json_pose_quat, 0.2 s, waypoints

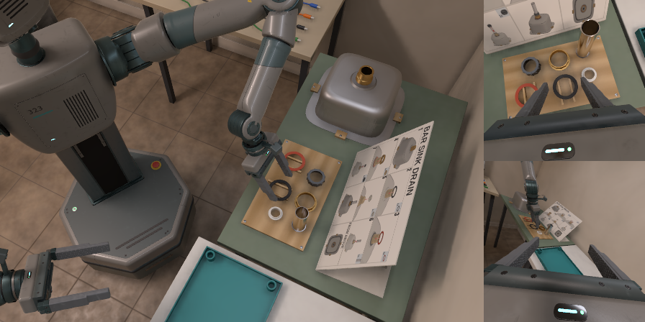R 564 -86 243, 33 93 -14, 88 -25 41, 128. L 532 436 44, 42 20 -88, 44 -90 0, 84. Base. Camera 967 53 1194, -43 25 -87, 54 84 -2
{"right": {"position": [0.564, -0.086, 0.243], "rotation": [0.257, -0.511, -0.555, -0.604], "gripper": 0.128}, "left": {"position": [0.532, 0.436, 0.044], "rotation": [0.052, -0.945, -0.219, -0.237], "gripper": 0.084}, "base": [0.000, 0.000, 0.000]}

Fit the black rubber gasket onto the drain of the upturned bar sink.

{"left": {"position": [0.533, 0.435, 0.024], "rotation": [0.054, -0.943, -0.227, -0.236]}}
